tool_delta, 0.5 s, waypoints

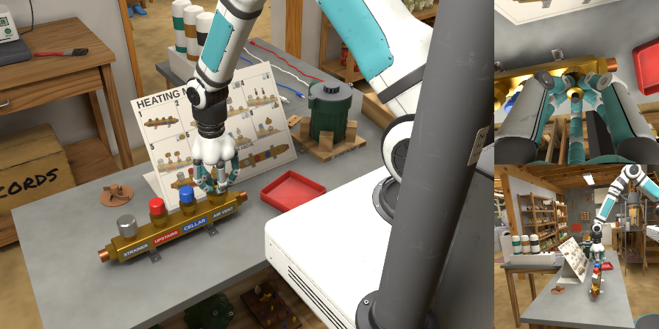R -97 666 836, 0 100 0, 84 0 -55, 19, tips 0 -18 146, 16 -5 146, 9 13 146, -10 14 147, -18 -7 147. Base. Camera 783, -2 59 81, 100 4 0

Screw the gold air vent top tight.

R500500500500500497508t500495499i505499499m503504499r496504499l495498499 B500500500
